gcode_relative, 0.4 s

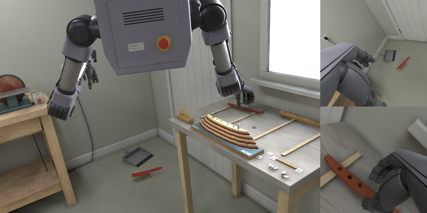R 543 -474 39, -1 1 -100, 67 -75 -1, 41, tips 16 19 125, 23 74 125, 5 75 125, -13 75 122, -34 75 109. L 460 354 294, 1 0 -100, -100 1 -1, 96, tips 15 12 123, 26 -105 124, 5 -106 125, -16 -106 122, -39 -100 104. Base. Camera -948 -49 661, 93 4 -36, -1 -99 -13

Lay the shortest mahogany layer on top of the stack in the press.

T1 G91 G1 X0.4 Y-0.2 Z-16.7 A0.1 B0.0 C-0.4 S40.5
